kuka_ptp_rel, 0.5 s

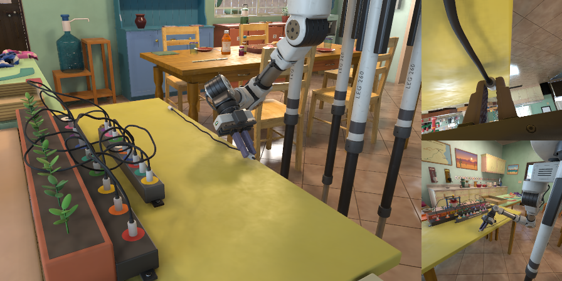R joints 91 42 -106 134 80 -78 134, 546 142 32, 0 76 -65, -100 0 0, 13. Torso joints 676. Base. Camera 1079 862 434, -46 -80 -38, -87 49 1

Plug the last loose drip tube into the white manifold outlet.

PTP_REL {A1 -21.45, A2 14.87, A3 21.78, A4 -3.27, A5 2.77, A6 -9.57, A7 -7.19}
GRIP(0.0)
